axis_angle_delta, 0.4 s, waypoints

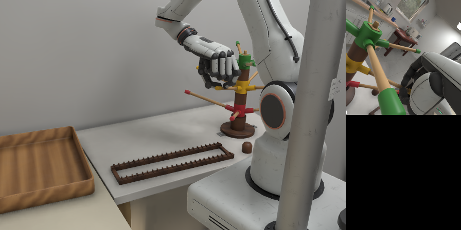R 446 -204 205, -32 -1 -95, -90 -31 31, 0, tips 24 54 155, 27 78 157, 9 64 89, -14 61 80, -31 59 72. Base. Camera -327 658 617, 70 -59 -40, -64 -77 2

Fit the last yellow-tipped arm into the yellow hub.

position: 0.4 -1.3 -0.4; rotation: 0.94 0.33 -0.01 0.9; gripper: 0.0; thumb: 0.3 1.2 -0.6; index: 0.2 -1.1 -0.6; middle: 0.0 0.0 0.0; ring: 0.0 0.0 0.0; little: 0.1 0.0 0.0
base: 0.0 0.0 0.0
